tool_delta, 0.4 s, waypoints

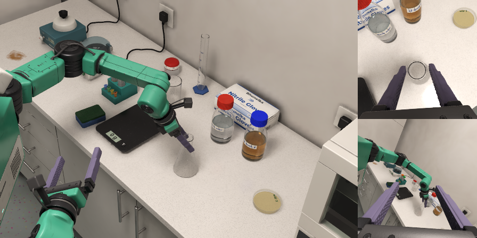R -187 794 760, 8 7 99, 92 -39 -4, 80. L 70 1111 1146, 49 86 15, 28 0 -96, 50. Camera 2145, 3 66 75, 100 -4 0

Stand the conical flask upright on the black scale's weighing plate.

R500500500 L501499500500500500486
